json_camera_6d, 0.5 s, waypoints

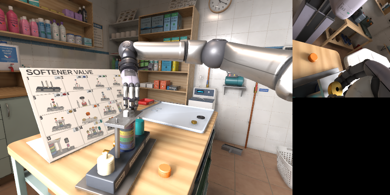R -40 24 455, -3 98 19, 17 19 -97, 19, tips 12 24 104, 17 56 106, 3 54 105, -11 49 102. Base. Camera 271, 3 -98 -19
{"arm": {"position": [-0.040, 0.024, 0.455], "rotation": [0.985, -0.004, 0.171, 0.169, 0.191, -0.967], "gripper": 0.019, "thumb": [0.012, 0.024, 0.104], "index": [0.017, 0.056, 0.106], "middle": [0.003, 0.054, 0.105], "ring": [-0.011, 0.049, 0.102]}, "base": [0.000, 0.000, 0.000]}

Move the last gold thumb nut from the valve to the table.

{"arm": {"position": [-0.035, -0.019, 0.459], "rotation": [0.999, 0.030, -0.020, -0.026, 0.193, -0.981], "gripper": 0.004, "thumb": [0.013, 0.037, 0.100], "index": [0.017, 0.046, 0.103], "middle": [0.004, 0.050, 0.104], "ring": [-0.011, 0.049, 0.102]}, "base": [0.000, 0.000, 0.000]}
